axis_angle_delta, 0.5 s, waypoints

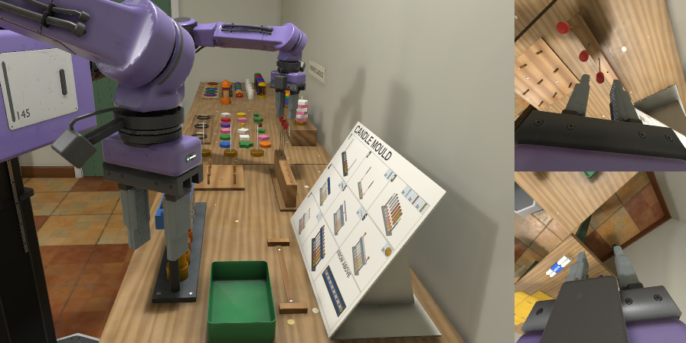R 601 -348 255, 0 0 -100, 99 -13 0, 42. L 553 481 223, 0 0 -100, 92 -39 0, 34. Base. Camera 826 -711 498, -27 90 -35, 95 30 2

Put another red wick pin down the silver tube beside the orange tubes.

right position: 0.0 -0.1 0.0
left position: 0.0 -0.1 -2.2; rotation: 0.72 -0.68 0.10 0.3
base: 0.0 0.0 0.0
